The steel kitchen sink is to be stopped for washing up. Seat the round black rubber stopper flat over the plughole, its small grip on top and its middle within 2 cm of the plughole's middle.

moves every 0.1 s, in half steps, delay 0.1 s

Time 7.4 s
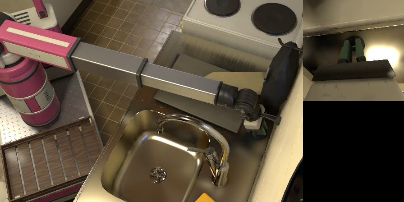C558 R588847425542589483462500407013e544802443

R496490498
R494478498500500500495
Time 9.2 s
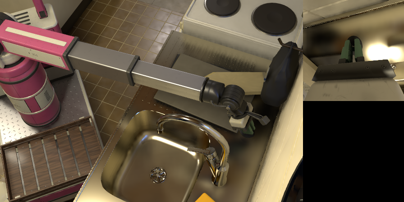C558 R571835420540589478452500412010e531792441

R386500483498538500500
R388508487500540500500
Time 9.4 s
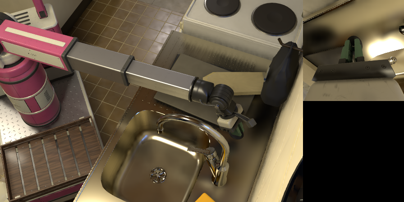C558 R560835418537589474441500419010e521792441

R392514488500540500500
R396520490500540500500
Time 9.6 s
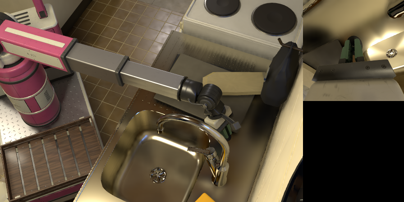C558 R549836417533589469431500428010e512793443

R398526490500540500500
R400530486500540500500
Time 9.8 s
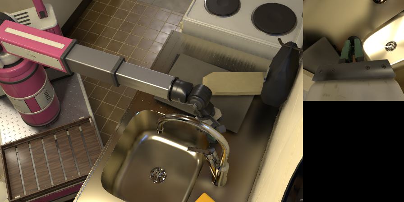C558 R538838416528589464421500439010e503795444

R400532482500540500500
R398536478500540500500
